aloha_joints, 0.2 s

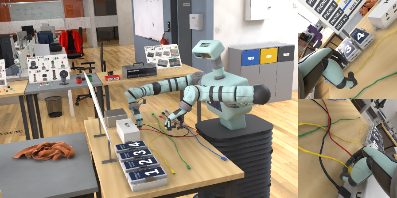R joints 89 37 -58 71 125 -86 -17, 588 -21 31, 0 -8 -100, 0 100 -8, 0, tips 16 30 90, 16 43 92, 6 38 53. L joints 108 104 -85 123 101 -71 68, 502 333 132, 0 0 -100, -100 1 0, 15, tips 14 -20 90, 14 -58 92, 5 -37 62. Torso joints 159. Base. Camera 978 1626 696, -26 -93 -28, -96 28 -5
[1.888, 1.816, -1.486, 2.150, 1.758, -1.238, 1.195, 0.18, 0.014, -0.020, 0.090, 0.014, -0.058, 0.092, 0.005, -0.037, 0.062, 1.562, 0.644, -1.018, 1.240, 2.187, -1.506, -0.290, 0.00, 0.016, 0.030, 0.090, 0.016, 0.043, 0.092, 0.006, 0.038, 0.053, 0.159, 0.000, 0.000, 0.000]

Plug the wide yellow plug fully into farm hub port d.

[1.886, 1.809, -1.488, 2.142, 1.757, -1.236, 1.192, 0.18, 0.014, -0.021, 0.091, 0.014, -0.058, 0.092, 0.005, -0.037, 0.062, 1.571, 0.629, -1.020, 1.197, 2.186, -1.514, -0.302, 0.00, 0.016, 0.037, 0.087, 0.018, 0.036, 0.087, 0.006, 0.038, 0.053, 0.159, 0.000, 0.000, 0.000]
